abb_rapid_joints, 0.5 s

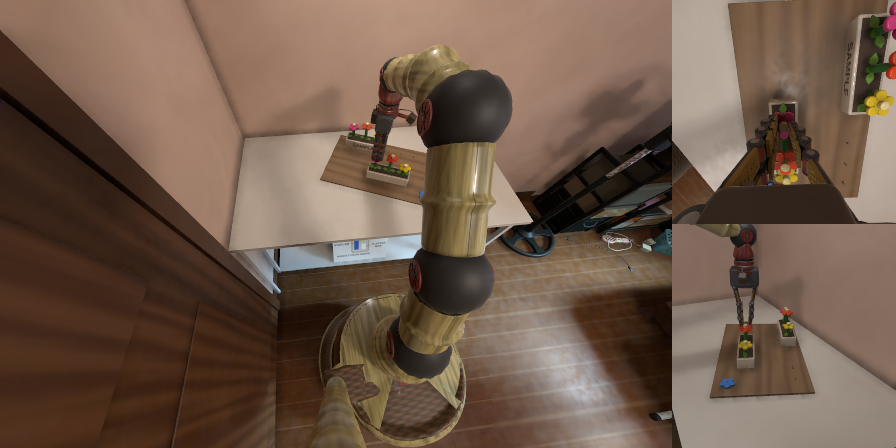R joints 9 22 17 76 0 65 -71, 675 -106 125, 0 0 -100, 88 -47 0, 18. Torso joints 14. Camera 44 178 730, 50 -9 -86, -18 -98 0
MoveAbsJ [9.5,21.9,16.7,76.0,0.1,65.1,-71.4], vmax, fine, tool0;
g_MoveTo 18.4;
Set_torso [14.2];

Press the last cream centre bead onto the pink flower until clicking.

MoveAbsJ [9.6,19.0,16.3,77.2,0.4,65.1,-70.1], vmax, fine, tool0;
g_MoveTo 60.1;
